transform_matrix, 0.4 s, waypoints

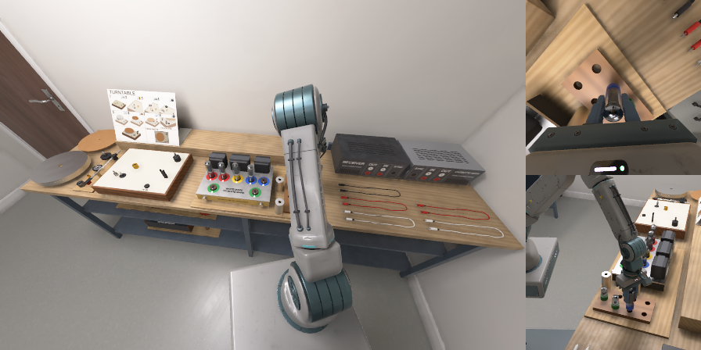R 520 -165 101, 0 0 -100, -79 -61 0, 30. Base. Head -10 48. Camera 2 137 760, 66 -11 -74, -17 -99 0
matrix: 0.607 -0.795 0.002 0.520 -0.795 -0.607 -0.002 -0.165 0.003 0.000 -1.000 0.101; gripper: 0.030
base: 0.000 0.000 0.000
head: -0.173 0.837

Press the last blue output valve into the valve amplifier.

matrix: 0.702 -0.712 0.004 0.527 -0.712 -0.702 -0.002 -0.137 0.004 -0.002 -1.000 0.175; gripper: 0.019
base: 0.000 0.000 -0.001
head: -0.162 0.842
